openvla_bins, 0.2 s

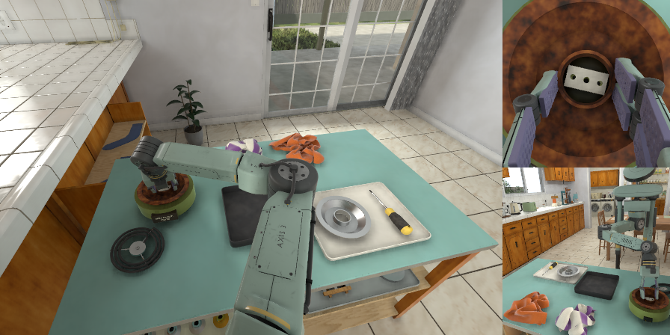R -304 64 790, -20 40 89, 90 -28 33, 54. Base. Head -22 40. Camera 642, 0 -77 -64

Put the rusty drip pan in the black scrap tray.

133 117 117 127 130 130 94 128 128 128 128 128
